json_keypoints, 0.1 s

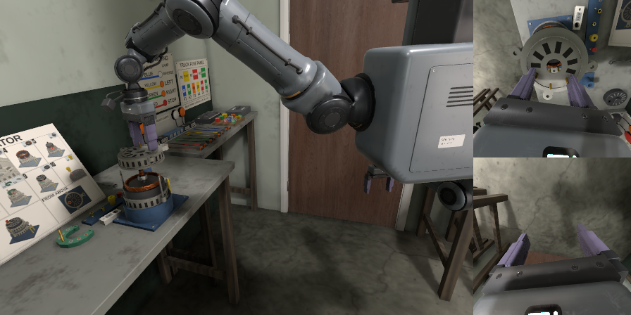R 480 -203 645, 0 0 -100, 0 100 0, 94. L 189 716 1054, 0 0 -100, 66 75 0, 63. Base. Camera -547 474 1288, 92 -3 -38, -6 -100 -7
{"right": {"points": [479.7, -203.4, 764.8, 479.7, -260.4, 644.8, 479.7, -146.4, 644.8]}, "left": {"points": [189.7, 716.0, 1174.2, 216.9, 746.9, 1054.0, 161.7, 684.4, 1054.4]}, "base": [0.0, 0.0, 0.000]}

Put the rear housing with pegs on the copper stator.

{"right": {"points": [480.0, -203.0, 765.2, 480.0, -260.0, 645.2, 480.0, -146.0, 645.2]}, "left": {"points": [182.1, 719.8, 1175.2, 200.9, 751.2, 1055.2, 161.5, 689.3, 1055.2]}}
